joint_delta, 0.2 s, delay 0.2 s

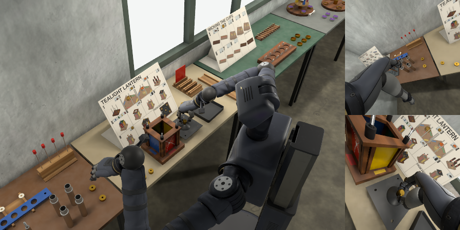R joints 59 80 -76 130 47 -51 50, 450 -277 65, 3 3 -100, 97 24 3, 12, tips 15 33 124, 24 62 126, 5 57 124, -10 42 56, -22 42 51. L joints 67 63 -18 119 76 -113 38, 443 343 347, 0 0 -100, -100 0 0, 96, tips 15 12 123, 21 -106 124, 4 -106 125, -13 -107 122, -28 -104 102. Torso joints 607. Base. Camera -26 826 1287, 32 -64 -70, -90 -45 0

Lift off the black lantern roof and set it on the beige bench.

R487497494495478511511488t503525490i497483493m500490495r500500500l501500500 L499501501501501500500500 B500500500
